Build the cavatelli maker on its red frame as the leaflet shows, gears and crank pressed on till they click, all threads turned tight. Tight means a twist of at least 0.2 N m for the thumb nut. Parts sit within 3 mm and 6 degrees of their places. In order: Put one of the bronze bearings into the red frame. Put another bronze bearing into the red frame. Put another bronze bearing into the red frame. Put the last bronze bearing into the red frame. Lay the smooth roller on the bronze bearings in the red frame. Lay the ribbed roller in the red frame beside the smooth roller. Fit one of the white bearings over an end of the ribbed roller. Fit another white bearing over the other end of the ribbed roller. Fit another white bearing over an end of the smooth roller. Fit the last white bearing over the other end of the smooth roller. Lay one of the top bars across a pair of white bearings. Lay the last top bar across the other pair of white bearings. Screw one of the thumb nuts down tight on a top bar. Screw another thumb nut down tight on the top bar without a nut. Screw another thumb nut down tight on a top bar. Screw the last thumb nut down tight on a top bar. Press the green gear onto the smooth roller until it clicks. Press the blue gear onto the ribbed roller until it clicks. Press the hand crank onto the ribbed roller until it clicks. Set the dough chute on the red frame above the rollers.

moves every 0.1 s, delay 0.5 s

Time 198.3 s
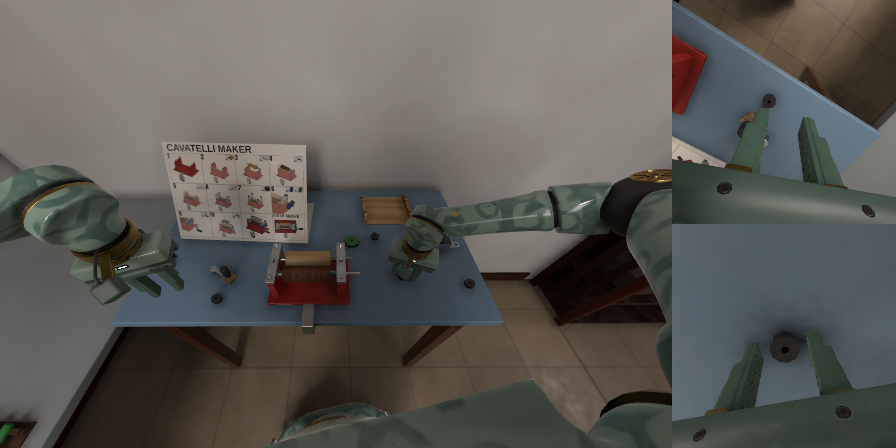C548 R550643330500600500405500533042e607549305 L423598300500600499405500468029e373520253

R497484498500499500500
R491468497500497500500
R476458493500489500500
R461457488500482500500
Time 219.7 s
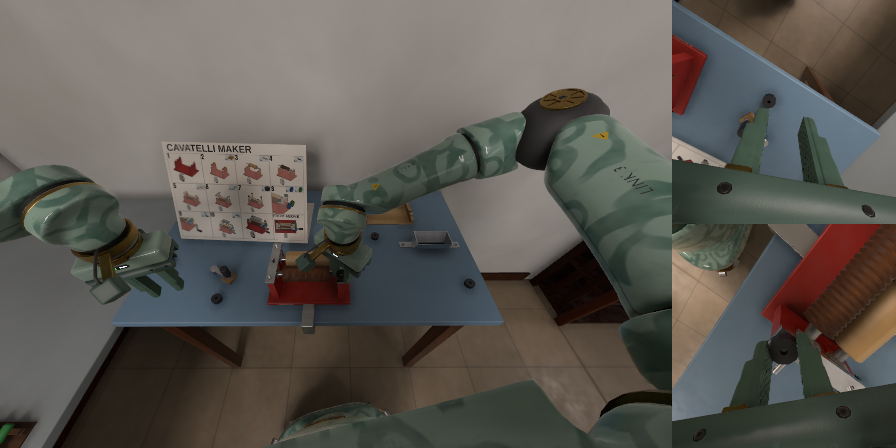C548 R506617317502600501429501570024e571531320 L423598300500600499405500468029e373520253

R501499499501558501500
R501499499500556501500
R501499499500556501500
R501499499500557501500
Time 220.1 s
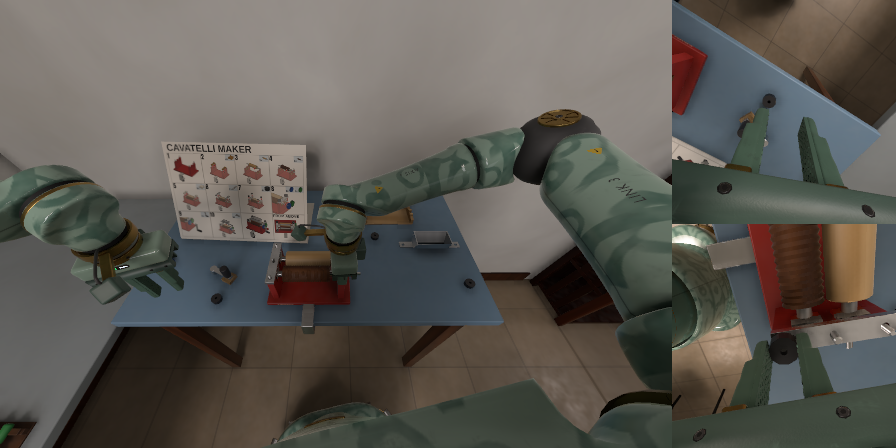C548 R506617317502600500503499600024e573537320 L423598300500600499405500468029e373520253

R501499499500558501500e505520496
R501499499500557501500
R501499500500557501500
R501499500500557501500
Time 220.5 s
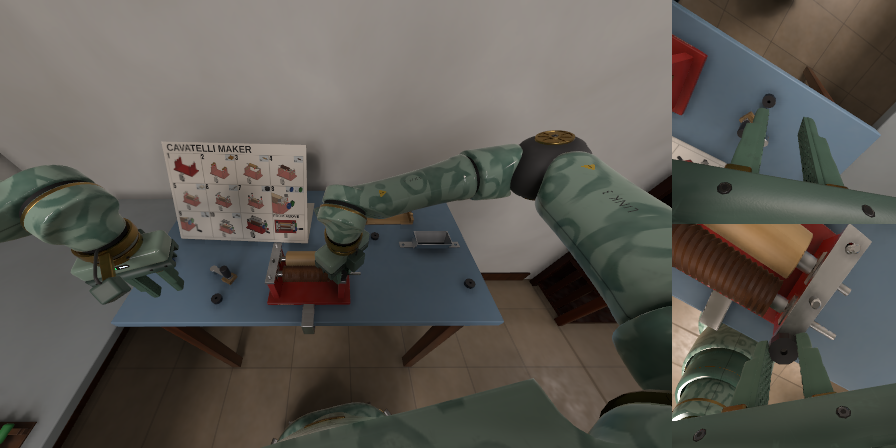C548 R506617317501600501577498564024e576543319 L423598300500600499405500468029e373520253

R502499500500557501500
R502499500501557501500
R502499500501557501500
R502499500501557501500
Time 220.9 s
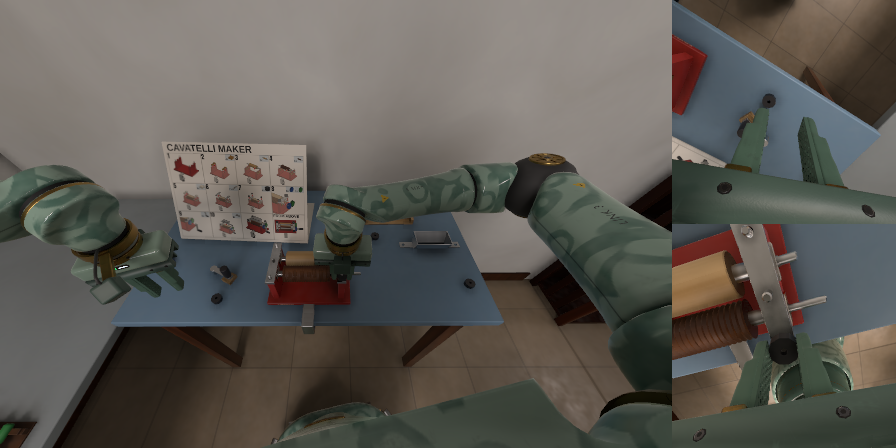C548 R506617317501600501599499485024e577551318 L423598300500600499405500468029e373520253

R502499500501557501500
R502499500501557501500
R502500500501557501500
R502500500501553501500e499523490
